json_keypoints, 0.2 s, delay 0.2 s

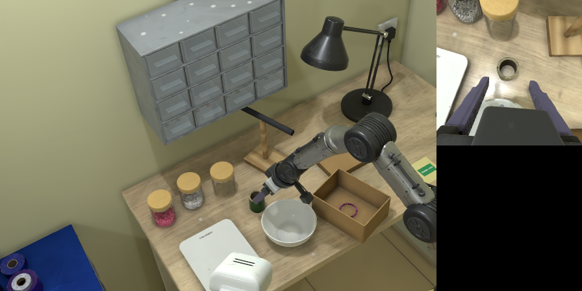R 557 119 856, 49 10 -87, 21 -98 0, 65. Camera -313 610 2067, 65 -28 -71, -49 -86 -12
{"arm": {"points": [498.1, 106.2, 959.6, 547.8, 160.1, 855.5, 565.5, 77.0, 855.6]}}

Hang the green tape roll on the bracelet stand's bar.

{"arm": {"points": [500.5, 109.1, 953.7, 550.6, 163.4, 850.0, 568.4, 80.2, 849.9]}}
